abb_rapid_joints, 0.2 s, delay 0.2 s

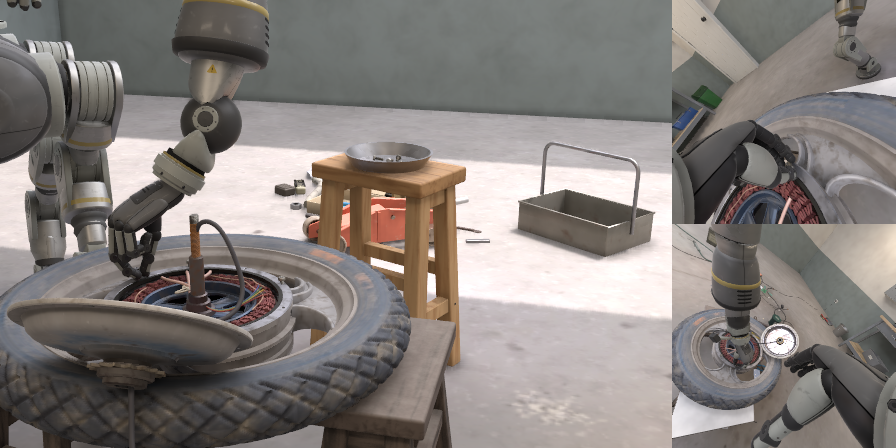R joints 30 -1 -66 135 -52 -98 40, 427 64 646, 0 0 -100, 100 0 0, 81, tips 13 -10 103, 18 89 104, 3 90 105, -11 90 102, -24 88 86. L joints 108 21 -143 56 19 26 34, 602 135 330, 0 0 -100, 7 100 0, 1, tips 13 -33 105, 20 -50 106, 5 -44 105, -9 -34 55, -18 -33 50. Torso joints 22. Camera 1586 -136 713, -83 46 -31, 49 87 0
T_ROB_R: MoveAbsJ [29.7,-0.9,-65.7,135.0,-51.7,-97.6,39.7], vmax, fine, tool0;
T_ROB_R: g_MoveTo 80.6;
T_ROB_R: Set_thumb [12.5,-10.3,103.3];
T_ROB_R: Set_index [17.8,89.0,104.3];
T_ROB_R: Set_middle [3.3,89.6,105.3];
T_ROB_R: Set_ring [-10.6,89.9,102.2];
T_ROB_R: Set_little [-23.7,87.8,85.8];
T_ROB_L: MoveAbsJ [107.9,20.6,-143.1,56.2,19.5,25.8,33.7], vmax, fine, tool0;
T_ROB_L: g_MoveTo 1.0;
T_ROB_L: Set_thumb [12.9,-33.4,105.2];
T_ROB_L: Set_index [20.2,-49.8,105.8];
T_ROB_L: Set_middle [5.2,-44.3,105.5];
T_ROB_L: Set_ring [-8.5,-33.7,55.4];
T_ROB_L: Set_little [-17.6,-33.2,49.7];
Set_torso [21.9];

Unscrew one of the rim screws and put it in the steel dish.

T_ROB_R: MoveAbsJ [29.7,-1.0,-65.8,135.0,-51.8,-97.7,39.6], vmax, fine, tool0;
T_ROB_L: MoveAbsJ [105.2,25.6,-134.5,60.8,18.3,18.1,35.8], vmax, fine, tool0;
T_ROB_L: g_MoveTo 0.3;
T_ROB_L: Set_thumb [12.8,-39.9,102.7];
T_ROB_L: Set_index [19.1,-42.6,104.8];
T_ROB_L: Set_middle [5.2,-42.6,104.2];
T_ROB_L: Set_ring [-8.5,-33.7,52.0];
T_ROB_L: Set_little [-17.6,-33.2,47.7];
